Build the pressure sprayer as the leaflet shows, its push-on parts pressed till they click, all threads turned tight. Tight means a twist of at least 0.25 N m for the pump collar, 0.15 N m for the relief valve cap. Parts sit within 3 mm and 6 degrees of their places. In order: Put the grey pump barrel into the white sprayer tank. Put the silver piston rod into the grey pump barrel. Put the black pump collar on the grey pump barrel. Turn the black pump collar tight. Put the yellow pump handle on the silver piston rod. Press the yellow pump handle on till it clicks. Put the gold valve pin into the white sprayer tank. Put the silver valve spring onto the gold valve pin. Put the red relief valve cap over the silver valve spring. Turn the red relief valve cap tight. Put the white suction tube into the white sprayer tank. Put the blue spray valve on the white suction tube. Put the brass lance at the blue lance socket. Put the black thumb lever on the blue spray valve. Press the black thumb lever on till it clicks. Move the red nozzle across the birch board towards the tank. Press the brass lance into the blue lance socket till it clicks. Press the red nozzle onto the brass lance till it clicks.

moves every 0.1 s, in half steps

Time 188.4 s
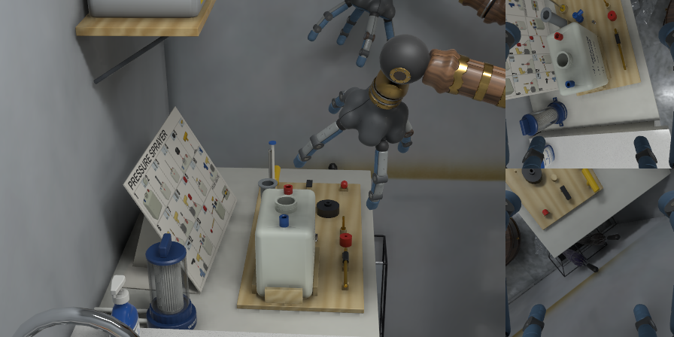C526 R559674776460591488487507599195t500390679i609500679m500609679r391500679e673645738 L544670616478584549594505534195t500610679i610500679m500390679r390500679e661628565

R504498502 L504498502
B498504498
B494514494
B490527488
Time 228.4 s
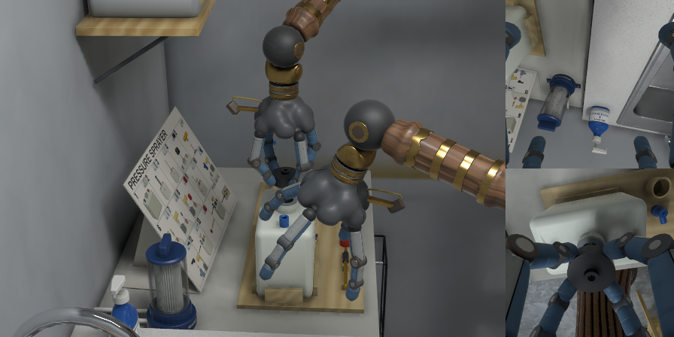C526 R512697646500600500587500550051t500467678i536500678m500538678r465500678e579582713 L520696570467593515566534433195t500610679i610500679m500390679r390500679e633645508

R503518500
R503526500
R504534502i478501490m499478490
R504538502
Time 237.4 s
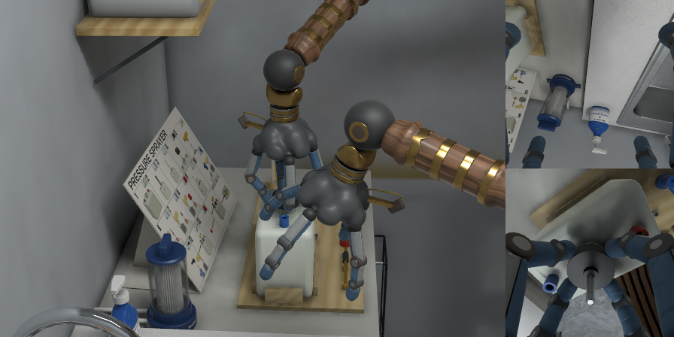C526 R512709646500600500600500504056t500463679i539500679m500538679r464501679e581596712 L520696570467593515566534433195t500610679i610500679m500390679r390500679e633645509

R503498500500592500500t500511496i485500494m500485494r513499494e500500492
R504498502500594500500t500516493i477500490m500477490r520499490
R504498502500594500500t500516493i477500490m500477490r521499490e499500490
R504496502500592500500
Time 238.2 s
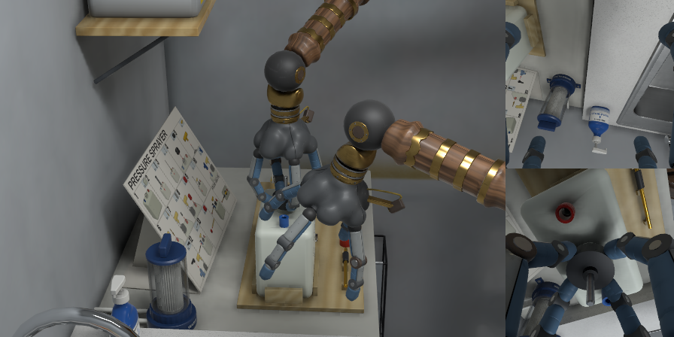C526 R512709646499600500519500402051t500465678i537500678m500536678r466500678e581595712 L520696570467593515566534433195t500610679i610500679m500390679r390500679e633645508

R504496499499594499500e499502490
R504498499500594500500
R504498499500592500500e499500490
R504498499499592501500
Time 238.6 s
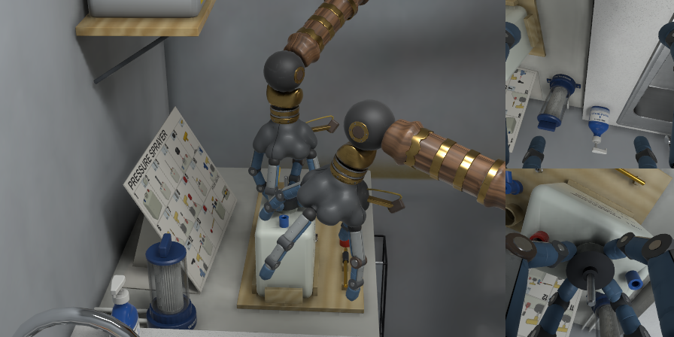C526 R512709646500600500450500413051t500465678i536500678m500536678r466500678e581595712 L520696570467593515566534433195t500610679i610500679m500390679r390500679e633645508

R504498499499592501500e499502493
R503498500499592499500
R501498499499592499500e499504487
R503498500499594501500
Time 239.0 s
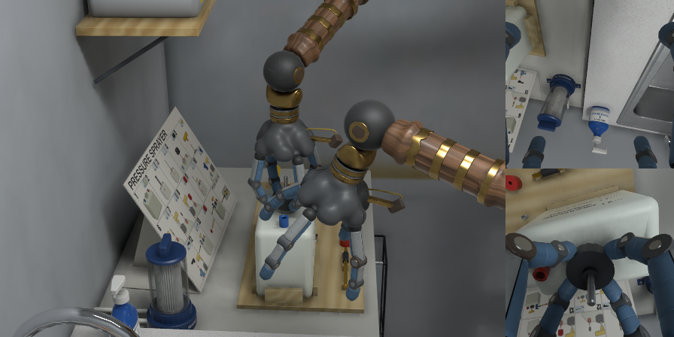C526 R512709646500600500406500466051t500465678i536500678m500536678r466500678e581595711 L520696570467593515566534433195t500610679i610500679m500390679r390500679e633645509

R503498500499594501500e499500496
R503498500500592500500
R501498499500592500500
R503498500499592501500e500502497
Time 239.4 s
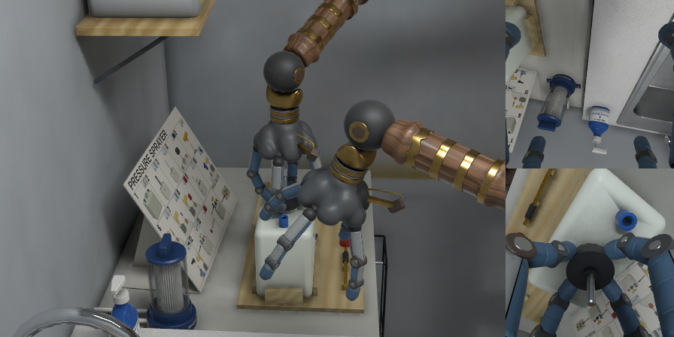C526 R512709646500600500407500536051t500465678i536500678m499536678r466500678e581595711 L520696570467593515566534433195t500610679i610500679m500390679r390500679e633645509

R503498500499592501500
R503498500499592501500e497500491
R503498500500594500500
R503498500500594500500e499500490
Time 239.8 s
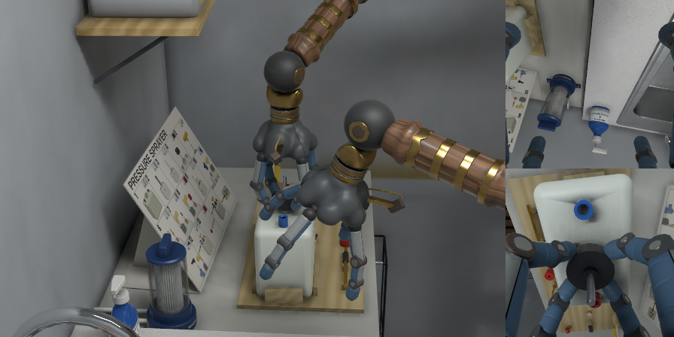C526 R512709646500600500453500588051t500465678i536500678m499536678r466500678e581595711 L520696570467593515566534433195t500610679i610500679m500390679r390500679e633645509

R503498500499592501500
R503498500499592501500e500500497
R504498502500592500500i479498490m501478490r520501491
R503498500500584500500e500500492
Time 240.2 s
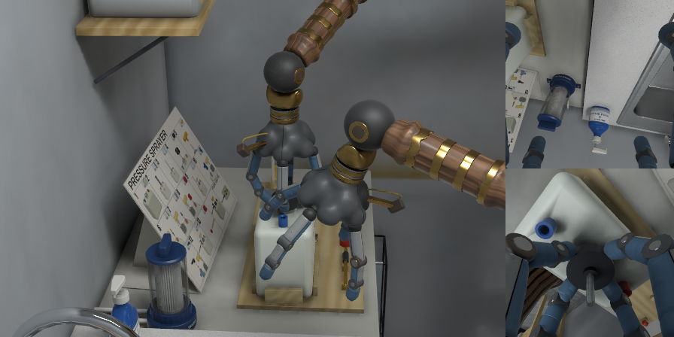C526 R512710646500600500521500598051t500465678i536500678m500536678r466501678e581594711 L520696570467593515566534433195t500610679i610500679m500390679r390500679e633646508

R503498500499550501500
R503498500499516501500
hold
hold
R504496499t500511496i484499494m500484494r514500495
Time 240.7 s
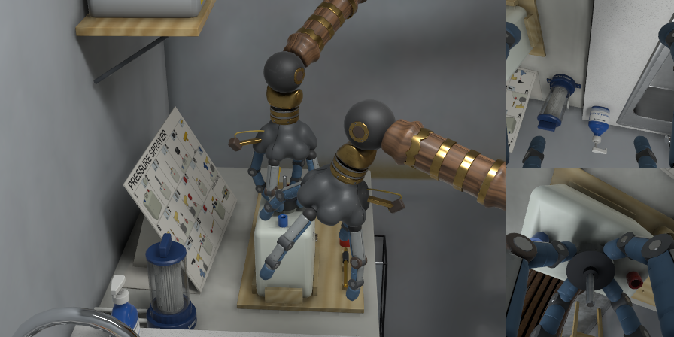C526 R512710646500600500543500590051t500465678i537500678m500536678r466501678e581594711 L520696570467593515566534433195t500610679i610500679m500390679r390500679e633646508

Rt500503499i495500499m500495499r504500499
R503494500t500499500i501500500m500501500r499500500
R503496500500494500500t500499500i501500500m500501500
R503496500500472500500t500498499i501500499m500501499r498500499
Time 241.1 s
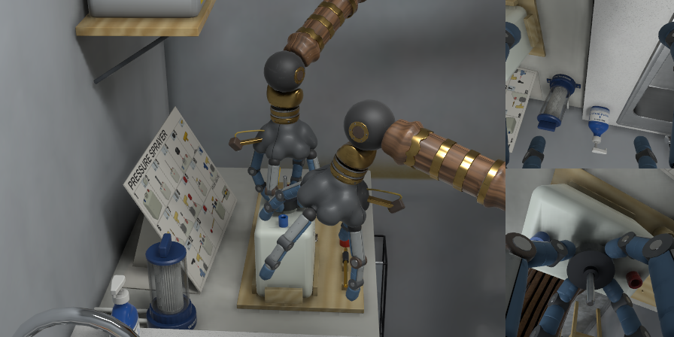C526 R512709646500600500541500591055t500463679i539500679m500538679r464501679e581594711 L520696570467593515566534433195t500610679i610500679m500390679r390500679e633646508

R503496500499446501500t500498499i502499499m500501499r498500499e499502493
R503496503499426501500t500494500i505499499m501504499r494500500
R503498503500414500500i505500500m501505499r493500500
R504500502500408500500t500496501i503500501m501505500e500506492
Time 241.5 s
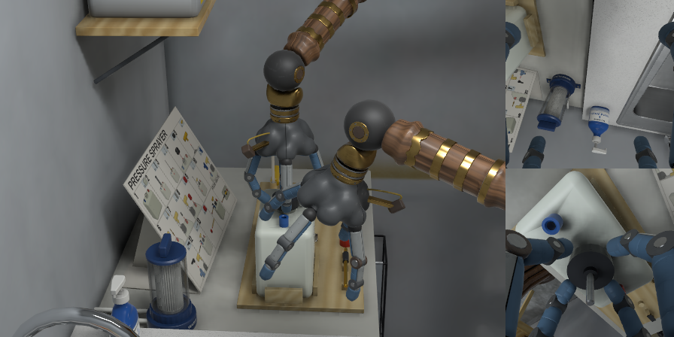C526 R512709646500600499490501600064t500458678i542500678m500542678r459501678e581594712 L520696570467593515566534433195t500610679i610500679m500390679r390500679e633645509

R504498502501408501500m500502501r497499501
R503496500501408501500e500502492
R504498502500408500500t500499500
R503498503500408500500r501500500e502506493
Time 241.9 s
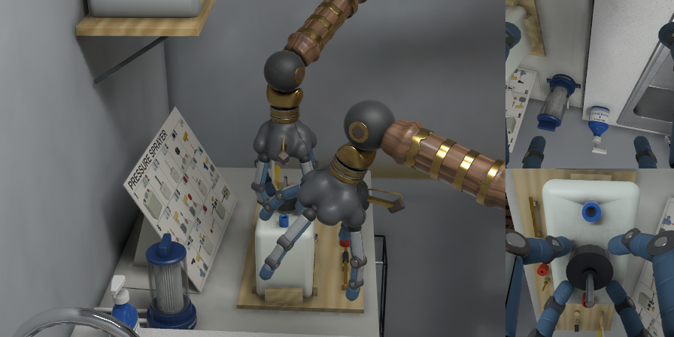C526 R512709646500600500428500569068t500457679i543500679m500544679r456500679e581594712 L520696570467593515566534433195t500610679i610500679m500390679r390500679e633646508

R504500502500408500500
R503498500499406501500e500504494
R503498500500408500500
R503496500501408501500e499504490
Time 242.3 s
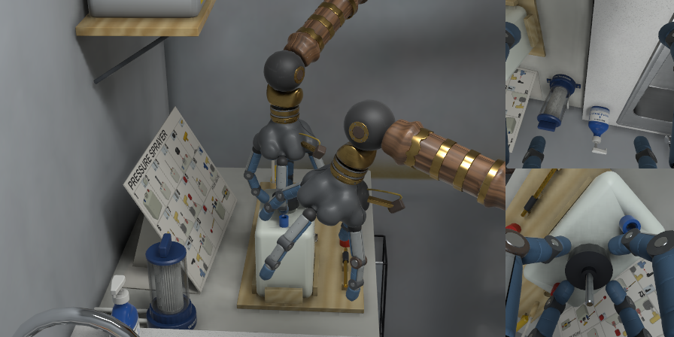C526 R512709646500600499400500505068t500456679i543500679m500544679r456500679e581595712 L520696570467593515566534433195t500610679i610500679m500390679r390500679e633646509

R504498499500408500500
R503496500500408500500e502504493
R504498502499408501500
R504498502499408501500e499502493
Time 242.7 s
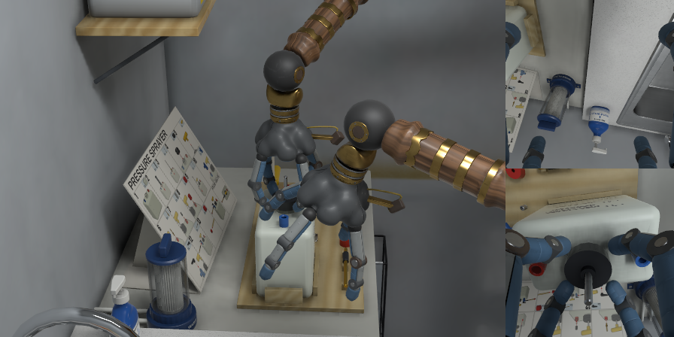C526 R512709646500600499421499439068t500456679i543500679m500544679r456500679e581596712 L520696570467593515566534433195t500610679i610500679m500390679r390500679e633645509

R504498502501412501500
R503496500501444501500
R503498500500480500500
hold
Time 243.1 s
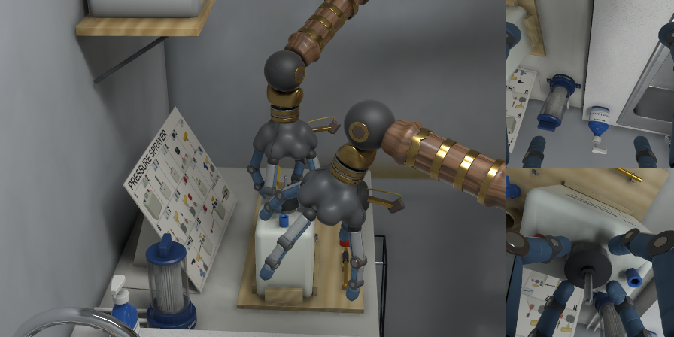C526 R512709646500600499454499411068t500456679i543500679m500544679r456500679e581596712 L520696570467593515566534433195t500610679i610500679m500390679r390500679e633645509

hold
R506500500t500502500i497500500m500497500r503500500
R506502500t500505500i495500500m500495500r506500500
Rt500505500i495500500m500495500
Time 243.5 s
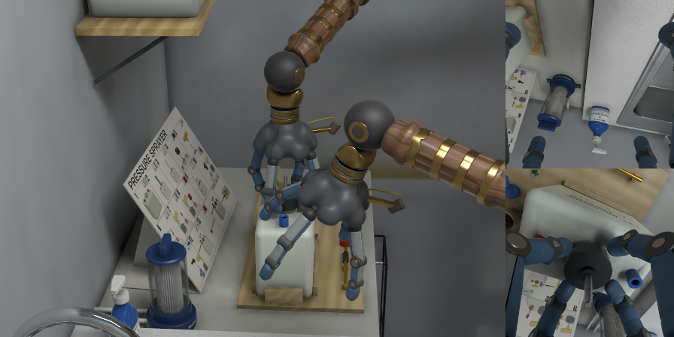C526 R512710646500600499454499411062t500459679i540500679m500541679r460500679e581596712 L520696570467593515566534433195t500610679i610500679m500390679r390500679e633645509

Rt500505500i495500500m500494500r506500500
Rt500505500i495500500m500494500r506500500
R504498502501504501500t500500499i495500500m500494500r501500500
R504498502500526500500i499500500m500494500
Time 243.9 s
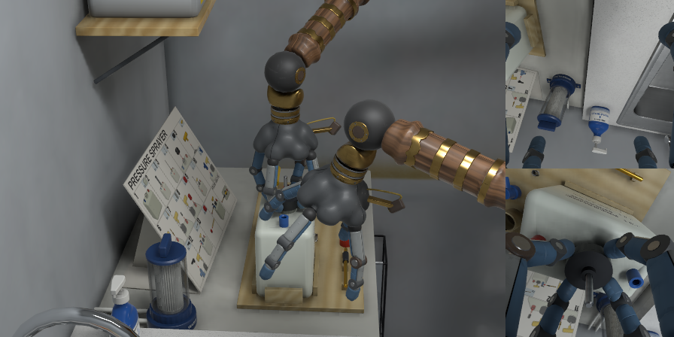C526 R512710646500600500450500413055t500461679i536500680m500536680r462501680e581596712 L520696570467593515566534433195t500610679i610500679m500390679r390500679e633645509

R503500500500554500500t500505498i494500498m500495498r507499497e498500486
R504500502500574500500t500512496i487501494m500487494r517499493
R504498502500586500500t500517494i479501490m499480490r524499489
R504498502500592500500t500517493i478501489m499478489r526498488e499502490
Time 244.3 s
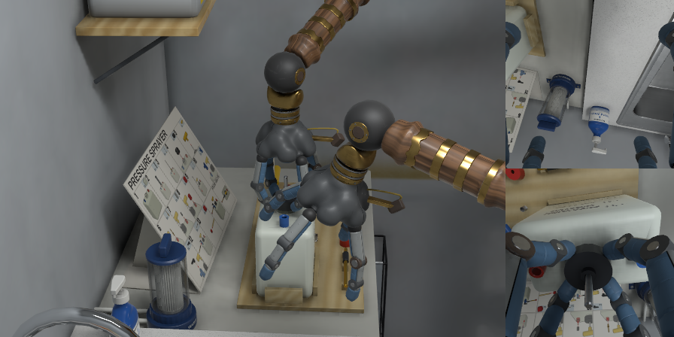C526 R512710646500600500411500455052t500463678i535500678m501535679r463501679e581596712 L520696570467593515566534433195t500610679i610500679m500390679r390500679e633645509

R504498502500594500500i479500490r525498489
R504498502500594500500e499500490
R504498502500592500500r524497490
R503498500500592500500t500516494m498479490e502502493
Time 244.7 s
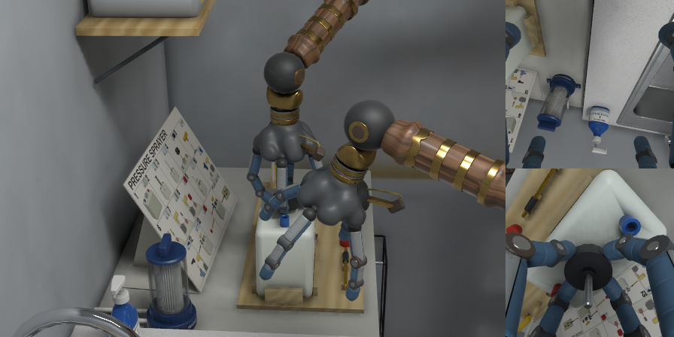C526 R512710646500600500403500524051t500463678i535500678m501534678r463501679e581595711 L520696570467593515566534433195t500610679i610500679m500390679r390500679e633645509

R503498500499592501500
R503498500499592501500e499500493
R506498500500594500500
R504498499500594500500e500502492
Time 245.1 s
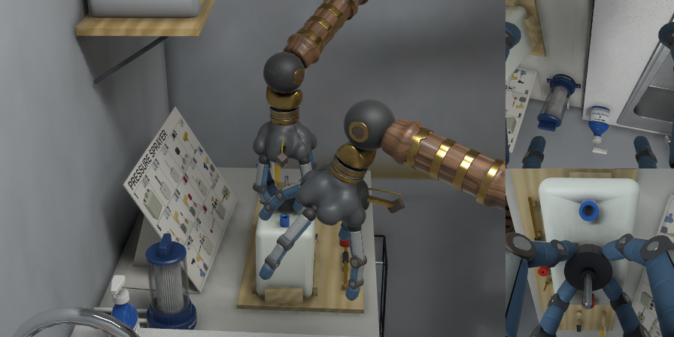C526 R512710646500600500435500576051t500464679i534500678m501535679r463501679e581595711 L520696570467593515566534433195t500610679i610500679m500390679r390500679e633646509

R504498499499592501500
R504498499499592501500m497478490r525496489e499500493
R504500502500592500500
R503500500501592501500e499502487
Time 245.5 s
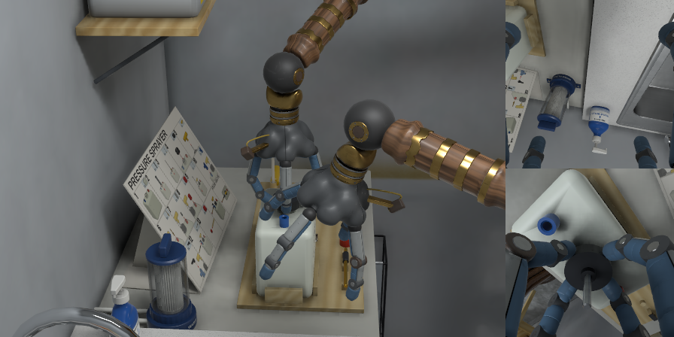C526 R512710646500600500509500600051t500464679i534500678m500535679r463501679e581595711 L520696570467593515566534433195t500610679i610500679m500390679r390500679e633645509

R504500499501588501500
R504498499500556500500
R504500499499520501500
hold
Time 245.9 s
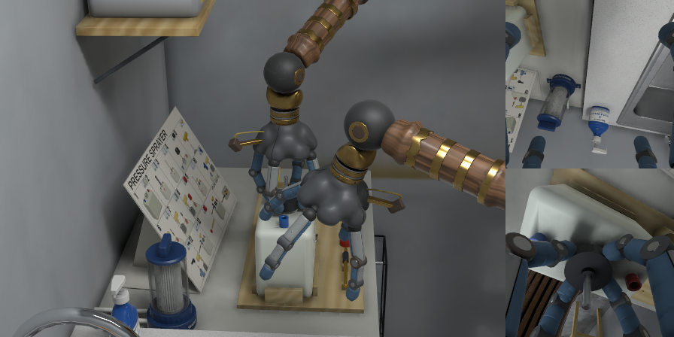C526 R512710646500600500543500590051t500464679i534501678m500535679r463501679e581595711 L520696570467593515566534433195t500610679i610500679m500390679r390500679e633645509

R504500502500500500500
hold
R504498499
Rt500513495i483499493m498482492r520496492
Rt500505498i494500497m499493497r508499497
Rt500499500i501500500m500501500r499500500
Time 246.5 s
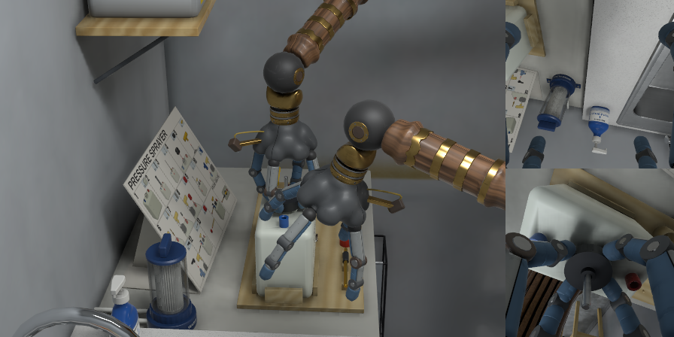C526 R512710646500600500543500590052t500463679i535500678m500535679r463501679e581595711 L520696570467593515566534433195t500610679i610500679m500390679r390500679e633645509

R504498499t500499500i501500500m500501500r499500500
R504496499501496501500t500498500i501500500m500501500r498500500
R504496499501476501500t500498500i501500500m499501500r498499500e499496490
R504498499500452500500t500495500i505499500m499505500r495499500
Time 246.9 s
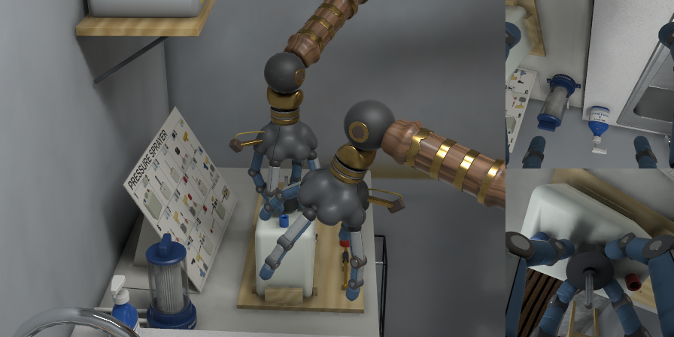C526 R512710646500600500536500593058t500461679i538501679m500539679r461501679e581594711 L520696570467593515566534433195t500610679i610500679m500390679r390500679e633645509

R503498500500430500500t500495500i507499500m500506499e500504492
R504498502500412500500m501506499
R503496503500404500500i503500500m500503500e502506496
R503498503500404500500r499499499
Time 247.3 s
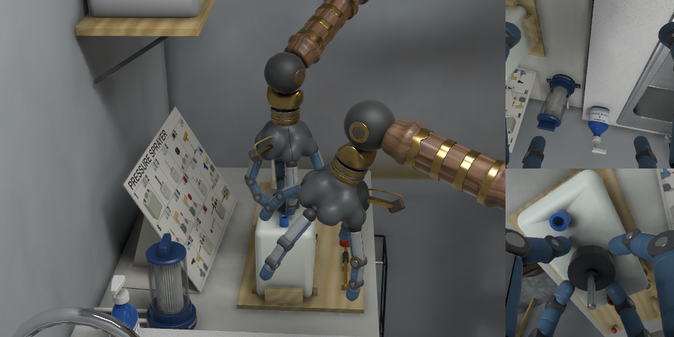C526 R512710645500600500484500599068t500456679i544500679m500544679r457501680e581595711 L520696570467593515566534433195t500610679i610500679m500390679r390500679e633645509

R503498503500406500500m500499500e500504494
R504500502500406500500
R503498500500404500500e500504492
R503498500500404500500
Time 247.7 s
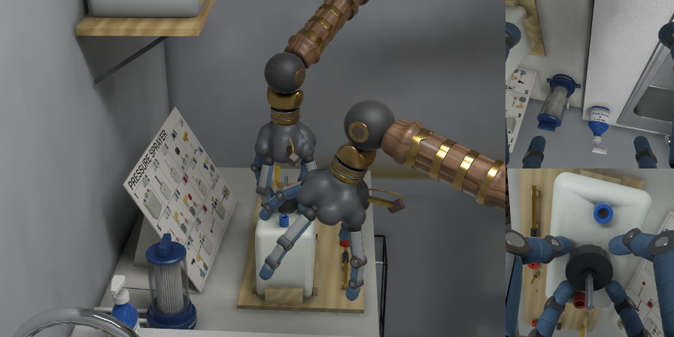C526 R512710646500600500417500555068t500456679i544500679m500544679r456500679e581595711 L520696570467593515566534433195t500610679i610500679m500390679r390500679e633646508

R503496500500404500500e500504492
R504498502500404500500
R503498500500404500500e502504493
R504498502500410500500
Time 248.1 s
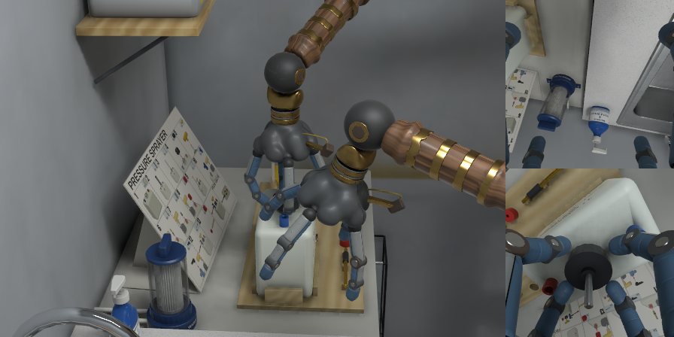C526 R512710646500600500401500485068t500456679i544500679m500544679r456500679e581595712 L520696570467593515566534433195t500610679i610500679m500390679r390500679e633646508

R503496500500442500500
R503498500500478500500
hold
hold
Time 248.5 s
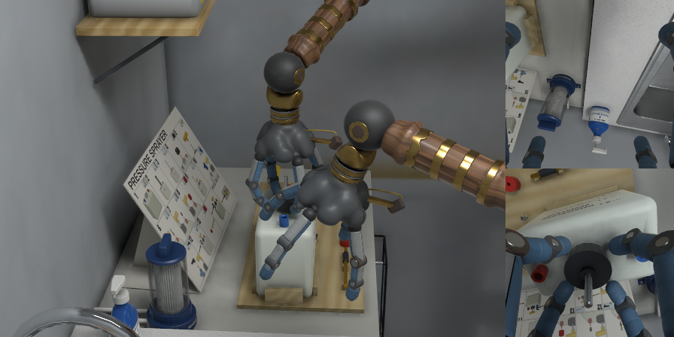C526 R512710646500600500409500459068t500456679i544500679m500544679r456500679e581596712 L520696570467593515566534433195t500610679i610500679m500390679r390500679e633646508

Rt500503500i498500500m500498500r502500500
R504500502t500505500i495500500m500495500r504500500
Rt500505500
Rt500505500i495500500m500495500r504500500
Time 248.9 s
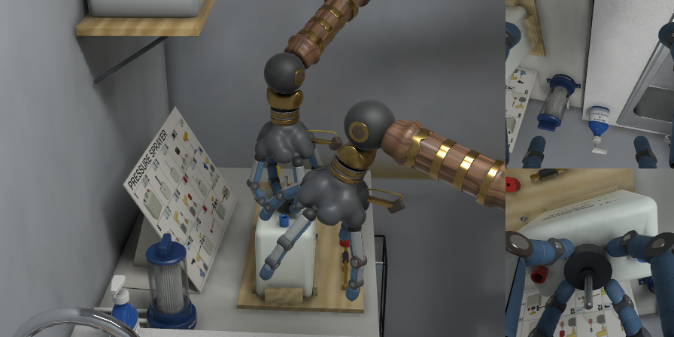C526 R512710646500600500408500460060t500461679i540500679m500540679r459500679e581596712 L520696570467593515566534433195t500610679i610500679m500390679r390500679e633646508

Rt500505500i495500500m500495500r504500500
R503498500500504500500t500500499i495500500m500495500r504500500
R503498500500526500500i495500500m500495500r504500500e500496492
R503498500500550500500t500502499i499500500m500499500r501500500
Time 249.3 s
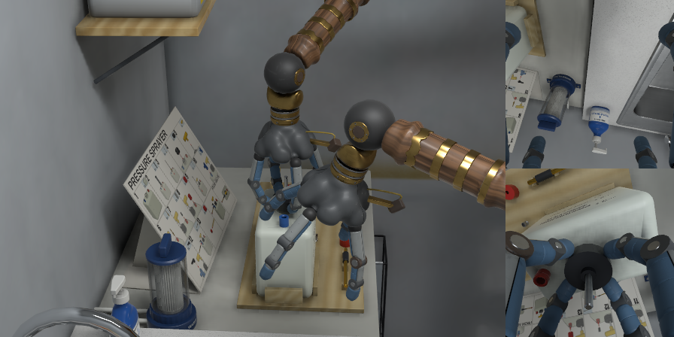C526 R512710646500600500404500473055t500461679i536500679m500536679r462500679e581596711 L520696570467593515566534433195t500610679i610500679m500390679r390500679e633646508

R503498500500570500500t500509498i492500497m500493497r508500497
R504498502499584501500t500515496i484500493m500485493r517500493e497500491
R504498502499592501500t500518493i478500490m500478490r523499490
R503498500500594500500t500516493i479500490m499478490r522498490
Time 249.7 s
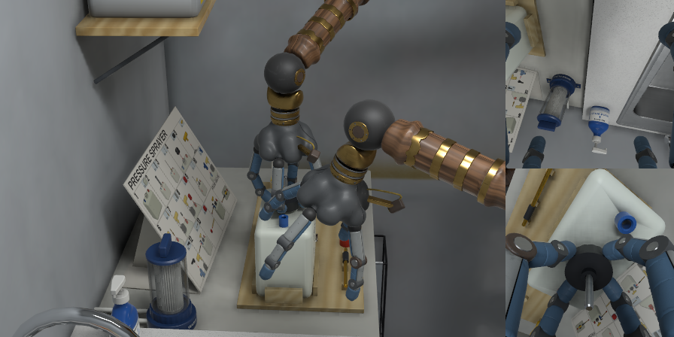C526 R512710646500600500407500536052t500464679i534500679m501536679r463501679e581595711 L520696570467593515566534433195t500610679i610500679m500390679r390500679e633645509

R504498502500592500500e499502493
R504498502501592501500
R504496502500592500500e499498493
R504496502499592501500
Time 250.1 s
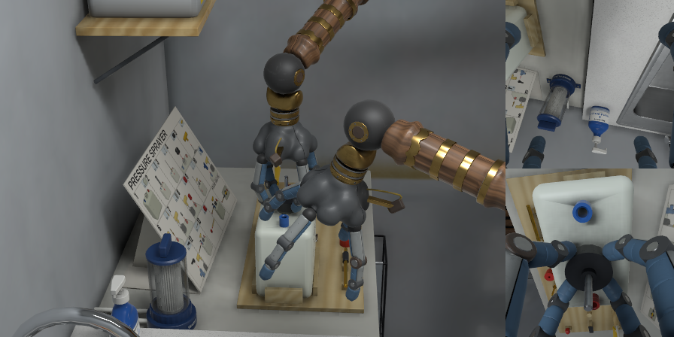C526 R512710646500600500452500588051t500464679i534501678m500536679r463501678e581595711 L520696570467593515566534433195t500610679i610500679m500390679r390500679e633646508

R503498500499592501500e500500494
R504498499500592500500
R504498499500584500500
R504496499500570500500e500500492
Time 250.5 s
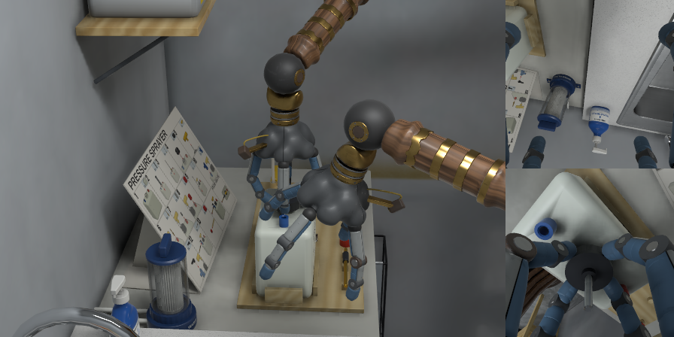C526 R512711646500600500516500599051t500465679i535499678m503536679r463503678e581595711 L520696570467593515566534433195t500610679i610500679m500390679r390500679e633646508

R506498500500556500500i480502490m497478489r521495490
R504498499500544500500i479505490m493478490r521492491
R504496499500530500500i479508490m490478490r520489491
Rt500514494i479510490m487479490r520487491
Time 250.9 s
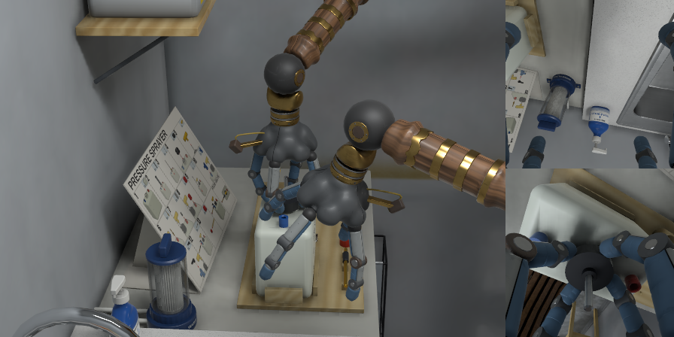C526 R512711646500600500541500591050t500465678i534495678m507535678r464506678e581595711 L520696570467593515566534433195t500610679i610500679m500390679r390500679e633646508

Ri479511490m486479490r520485491
Ri479512490m485479490
Ri479513490r521486490
Rt500507497i489504496m496489496r511496496
Rt500501500i500499500m501500500r500501500
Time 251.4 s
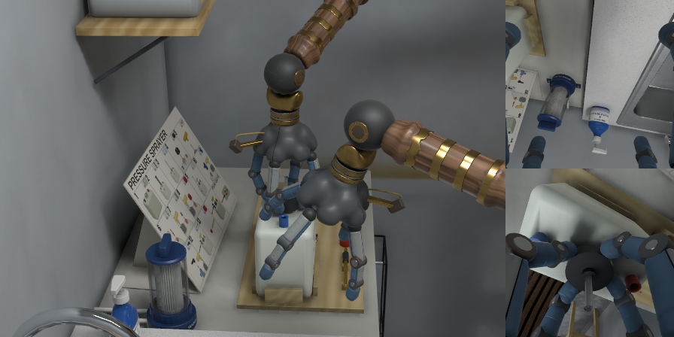C526 R512711646500600500540500592051t500465678i535496678m507535678r464504678e581595711 L520696570467593515566534433195t500610679i610500679m500390679r390500679e633646508

R504494499t500499500i501499500m500501500r499501500
Rt500498500i501500500m499501500r498500500
R504490502t500497500i501500500m498501500r498499500
R504478502t500497500i502500500m498501500r497500500
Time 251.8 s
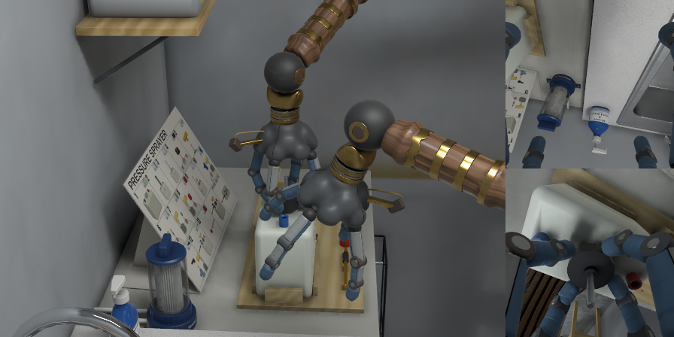C526 R512710646500600500542500591056t500463679i537496679m508538679r462505678e581594711 L520696570467593515566534433195t500610679i610500679m500390679r390500679e633646508

R504462502t500493500i508502499m495506499r494498500e496476501
R501448501i507503500m494507499r495497500e497466506
R501438501i506503500m494506500r496496500e497464508
R503436503500498500500i502502500e498468513
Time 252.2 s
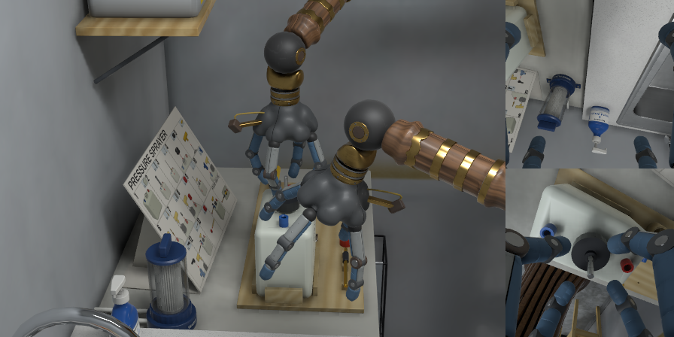C526 R512698646499600500542500591069t500456679i544498679m501545678r456501678e580587714 L520696570467593515566534433195t500610679i610500679m500390679r390500679e633645509

R504444518500488503500t500499500i501502500e498466521
R503458541500476503500m499500500
R503472567501462504500
R502486589503446506500
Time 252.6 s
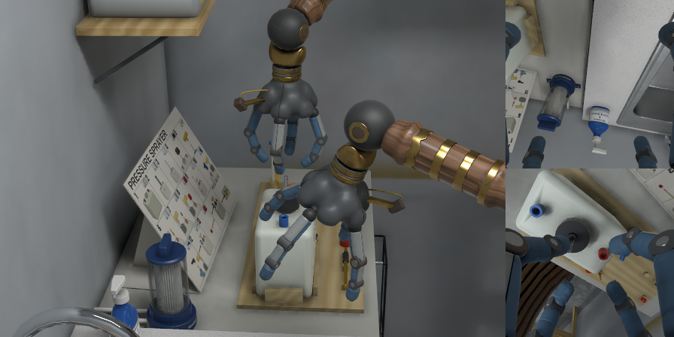C526 R512690656496600500520500598070t500455679i545500679m500545679r455501678e582580724 L520696570467593515566535433195t500610679i610500679m500390679r390500679e633645509

R502494600504436507500e521488574
R502502603505430509500e524486571
R500506599508426509500e525490564
R501508593510426510500e527494563 Le496498501
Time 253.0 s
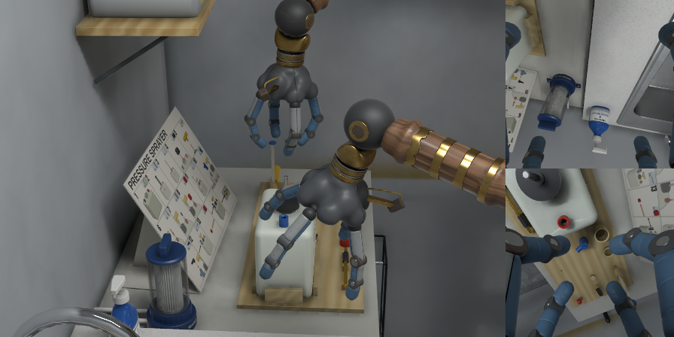C526 R511690679489599501466495594070t500455679i545500679m500545679r455501678e587576741 L520696570467593515566534433195t500610679i610500679m500390679r390500679e633645509

R503514591510426510500e527496557
R502514589512426510500 Le493506498
R501512588514426509500e527494549
R505518586515426507500e527500546
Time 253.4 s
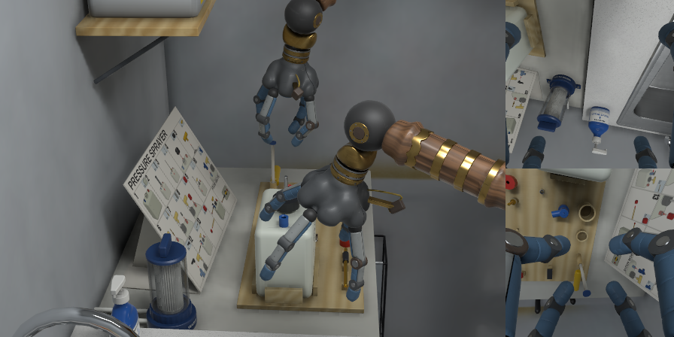C526 R511694698481598502422483560070t500455679i545500679m500545679r455501678e594575755 L520696570467593515566534433195t500610679i610500679m500390679r390500679e633646509

R499512589518426510500e527492543
R504520588520428509500e526500539
R502520589520428509500e530498540
R503522591521428508500e526504536
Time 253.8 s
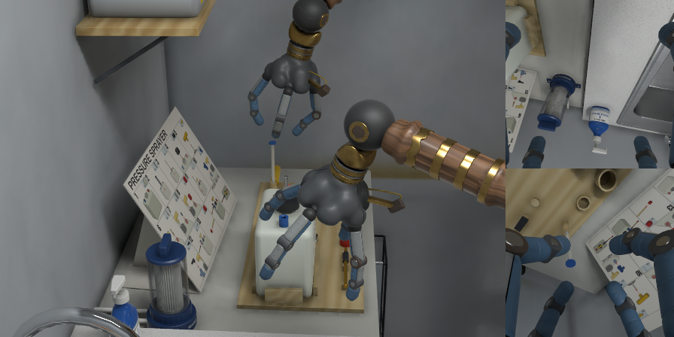C526 R510698715473596503405473514070t500455679i545500679m500545679r455501678e601573765 L520696570467593515566534433195t500610679i610500679m500390679r390500679e633645508

R502526595522428509500e527504535 Le494504500
R502530595524430508500e539530543
R501528593524438508500e540540542
R504540585520448506500e542554538
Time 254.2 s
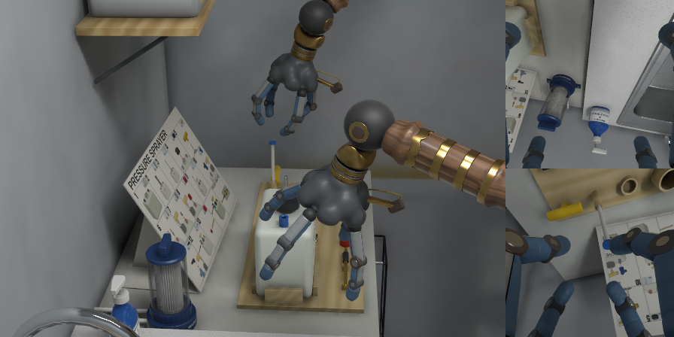C526 R510706738466594504416471455070t500455679i545500679m500545679r455500678e609578774 L520696570467593515566534433195t500610679i610500679m500390679r390500679e633645508

R501538568517458506500e528548523
R503542547513470505500e513536507
R502548526508482503500e506546497
R501560510e510574493
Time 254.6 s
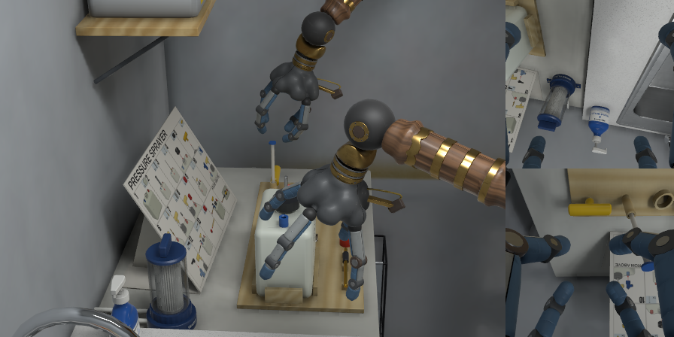C526 R509716747463593504427474436070t500455679i545500679m500545679r455500678e614587777 L520696570467593515566534433195t500610679i610500679m500390679r390500679e633645508

R506576500e503580483
R504582499e498570474
R503576500e495560472
R503564500e492552472
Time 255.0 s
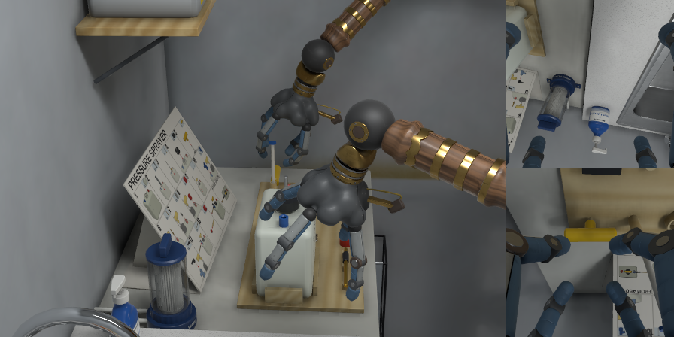C526 R509733747463593504427474437070t500455679i545500679m500545679r455500678e614603773 L520696570467593515566534433195t500610679i610500679m500390679r390500679e633645508

R503548500e494540476
R504534499e496530482
R506522500e495518486
R504508502e497508491
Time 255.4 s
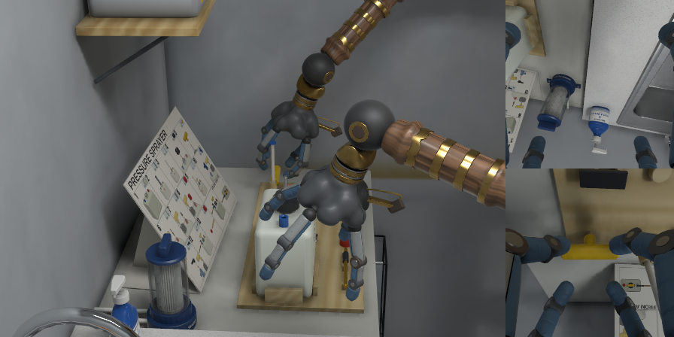C526 R510740747463593504427474437070t500455679i545500679m500545679r455500678e613609769 L520696570467593515566534433195t500610679i610500679m500390679r390500679e633645508

hold
hold
hold
R503508500t500505500i496500500m500496500r504500500
R501516499500498500500e504528490
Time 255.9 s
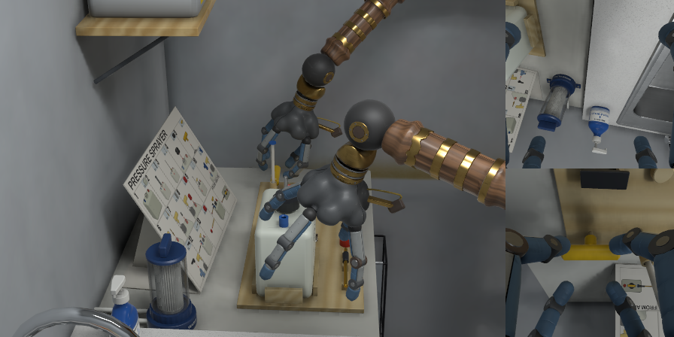C526 R510741747463593504427474437069t500456679i544500679m500545679r456500678e613610769 L520696570467593515566534433195t500610679i610500679m500390679r390500679e633645508

R501522499t500505500i496500500m500496500e509538489
R501520501t500505500i496500500m500496500r504500500e507534487
R501518501t500505500i496500500m500496500r504500500
R501512501t500505500i496500500m500496500
